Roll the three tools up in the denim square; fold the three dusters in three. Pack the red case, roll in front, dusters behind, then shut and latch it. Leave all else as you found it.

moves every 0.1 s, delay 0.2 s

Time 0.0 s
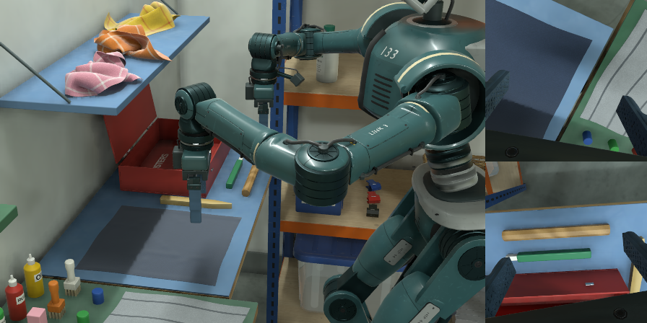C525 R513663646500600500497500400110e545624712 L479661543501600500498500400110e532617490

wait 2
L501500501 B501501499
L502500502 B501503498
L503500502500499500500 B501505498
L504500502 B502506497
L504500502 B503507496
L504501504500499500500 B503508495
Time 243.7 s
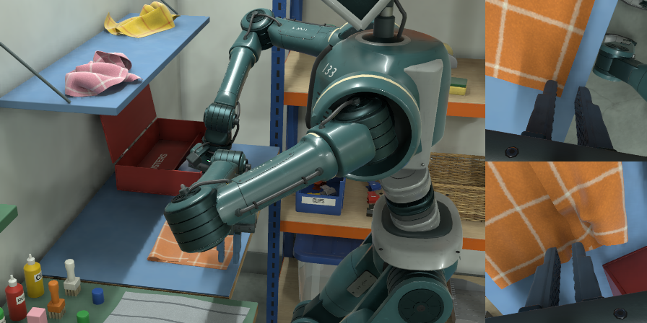C525 R481693611487599506407486534018e512603669 L494696549500600500599500487020e484629476

R521502498499489495500
R519505498499489494500e500500499
R519509498499490494500e499501499 Le499497500
R517512498499491495500
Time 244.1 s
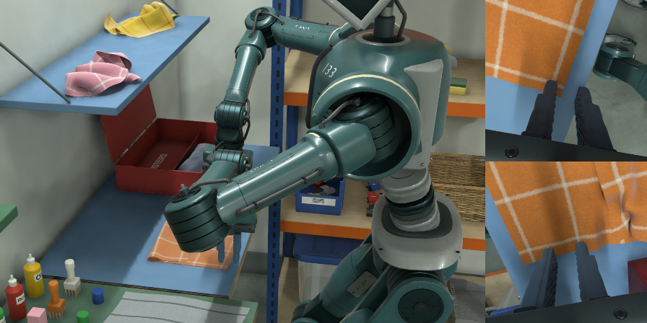C525 R491693610494600502402494517020e514603672 L494696549500600500599500487020e484629476

R511508498500494497500
R504503499
R501500500500500499500
L500500500
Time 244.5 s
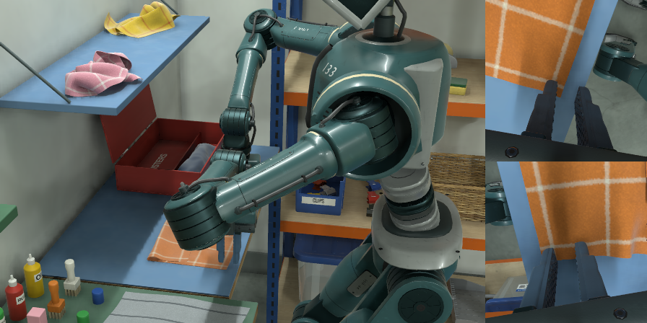C525 R496697609500600501400500506020e514604671 L494696549500600500599500487020e483628476

hold
R500501500500501500500 L499501500
R504504498500505500500 L492504500500504500500
R507506497500508500500 L486506501500507500500
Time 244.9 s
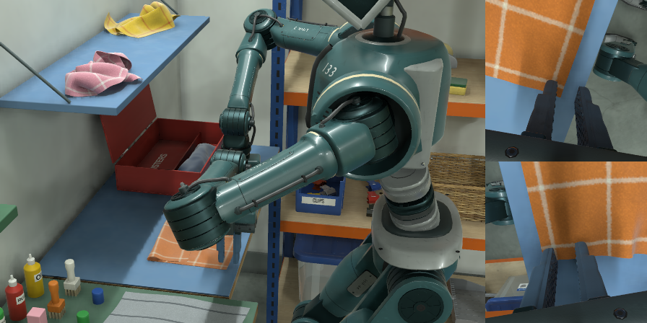C525 R497697610501600501400501507020e514604671 L494697549500600500599500487020e483628476

R506507498500506500500 L488506501500505500500
R503506500500503500500 L495506500
R501505500500502500500 L499506500
R500504500 L500505500
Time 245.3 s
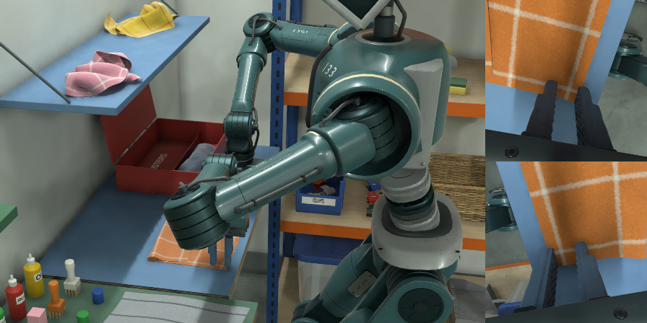C525 R499700609501600501401501515020e513606671 L489699549500600500598500480020e483628476

L500503500
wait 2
R500505501500500500490 L500503500500500500490
R500505501500500500490 L500503500500500500490
R501504501500500499492 L500503500500500499492
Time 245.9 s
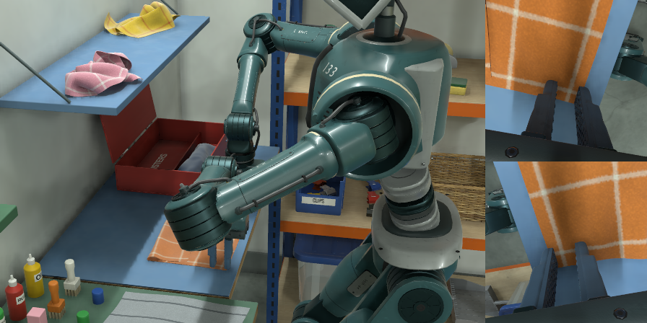C525 R499700609500600501401500516016e513607671 L489700549500600500598500480015e483629476

R501504501500500499494 L500503500500500499495
hold
hold
hold
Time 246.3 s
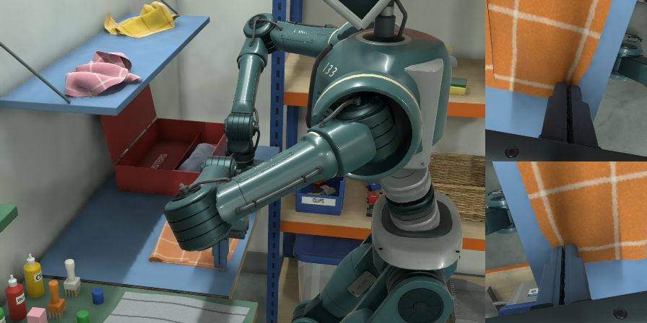C525 R499700609500600500401500516002e513607671 L490700550500600500598500480002e483629476

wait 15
L500503499499499500495
hold
L499503499500500500500
hold
hold
hold
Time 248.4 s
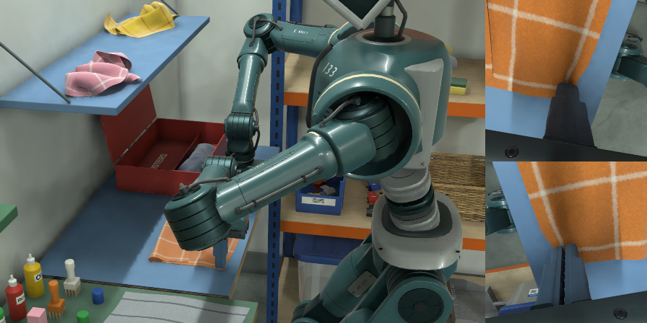C525 R499700609500600500401500516002e514607671 L490700549500600500598500480000e483629476

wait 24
L500498499
L500494499499500499511
L499494500
hold
L500500501
